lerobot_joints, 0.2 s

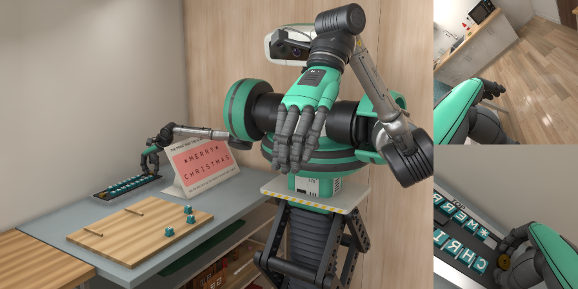R joints -50 25 82 76 47 -55 13, -107 -799 39, 0 0 -100, 4 -100 0, 29, tips 15 25 124, 24 70 125, 6 69 125, -10 40 66, -22 39 60. L joints 91 29 -31 77 46 -113 21, 562 249 494, 0 0 -100, -100 0 0, 96, tips 15 12 123, 21 -106 124, 4 -106 125, -13 -107 122, -28 -104 102. Torso joints 342. Base. Camera 1192 578 728, -75 -59 -29, -61 79 -3
{"right_j1.pos": -49.9, "right_j2.pos": 25.1, "right_j3.pos": 82.4, "right_j4.pos": 75.6, "right_j5.pos": 47.1, "right_j6.pos": -54.7, "right_j7.pos": 13.0, "right_grip.pos": 31, "right_thumb_x.pos": 15.4, "right_thumb_y.pos": 24.8, "right_thumb_z.pos": 124.3, "right_index_x.pos": 23.6, "right_index_y.pos": 69.5, "right_index_z.pos": 125.3, "right_middle_x.pos": 6.2, "right_middle_y.pos": 68.6, "right_middle_z.pos": 125.2, "right_ring_x.pos": -10.1, "right_ring_y.pos": 40.3, "right_ring_z.pos": 65.8, "right_little_x.pos": -21.6, "right_little_y.pos": 39.1, "right_little_z.pos": 59.8, "left_j1.pos": 90.8, "left_j2.pos": 29.5, "left_j3.pos": -30.5, "left_j4.pos": 77.0, "left_j5.pos": 45.9, "left_j6.pos": -112.7, "left_j7.pos": 20.6, "left_grip.pos": 100, "left_thumb_x.pos": 15.1, "left_thumb_y.pos": 12.0, "left_thumb_z.pos": 123.1, "left_index_x.pos": 21.1, "left_index_y.pos": -105.7, "left_index_z.pos": 124.2, "left_middle_x.pos": 4.0, "left_middle_y.pos": -106.2, "left_middle_z.pos": 125.3, "left_ring_x.pos": -12.5, "left_ring_y.pos": -106.9, "left_ring_z.pos": 121.5, "left_little_x.pos": -28.1, "left_little_y.pos": -104.4, "left_little_z.pos": 102.2, "t1.pos": 342.1, "forward.pos": 0.0, "left.pos": 0.0, "turn_left.pos": 0.0}

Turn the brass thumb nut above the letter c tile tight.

{"right_j1.pos": -51.0, "right_j2.pos": 27.6, "right_j3.pos": 85.1, "right_j4.pos": 66.5, "right_j5.pos": 68.7, "right_j6.pos": -54.3, "right_j7.pos": -22.8, "right_grip.pos": 31, "right_thumb_x.pos": 15.1, "right_thumb_y.pos": 24.8, "right_thumb_z.pos": 124.3, "right_index_x.pos": 23.9, "right_index_y.pos": 69.6, "right_index_z.pos": 125.4, "right_middle_x.pos": 6.3, "right_middle_y.pos": 69.4, "right_middle_z.pos": 125.6, "right_ring_x.pos": -10.2, "right_ring_y.pos": 39.9, "right_ring_z.pos": 66.0, "right_little_x.pos": -21.4, "right_little_y.pos": 39.1, "right_little_z.pos": 59.9, "left_j1.pos": 90.9, "left_j2.pos": 29.4, "left_j3.pos": -30.6, "left_j4.pos": 77.1, "left_j5.pos": 45.9, "left_j6.pos": -112.8, "left_j7.pos": 20.7, "left_grip.pos": 100, "left_thumb_x.pos": 15.1, "left_thumb_y.pos": 12.0, "left_thumb_z.pos": 123.1, "left_index_x.pos": 21.1, "left_index_y.pos": -105.7, "left_index_z.pos": 124.2, "left_middle_x.pos": 4.0, "left_middle_y.pos": -106.2, "left_middle_z.pos": 125.3, "left_ring_x.pos": -12.5, "left_ring_y.pos": -106.9, "left_ring_z.pos": 121.5, "left_little_x.pos": -28.1, "left_little_y.pos": -104.4, "left_little_z.pos": 102.2, "t1.pos": 342.3, "forward.pos": 0.1, "left.pos": -0.2, "turn_left.pos": 0.0}
